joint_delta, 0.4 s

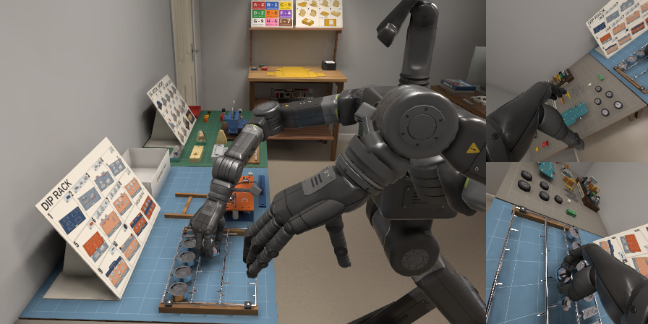R joints 77 23 -95 91 67 -43 14, 476 38 43, 0 0 -100, 50 86 0, 27, tips 15 23 124, 25 66 125, 6 65 125, -10 43 56, -22 42 51. L joints 64 113 -35 116 106 -74 12, 305 473 370, 0 0 -100, -100 0 0, 96, tips 15 12 123, 21 -106 124, 4 -106 125, -13 -107 122, -28 -104 102. Torso joints 302. Base. Camera 365 869 687, 3 -91 -42, -100 -3 0

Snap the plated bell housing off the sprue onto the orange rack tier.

R531518497530516487515486t501514497i498493499m500493498r500500500l500500500 L500500503499501498500500 T499 B500500500
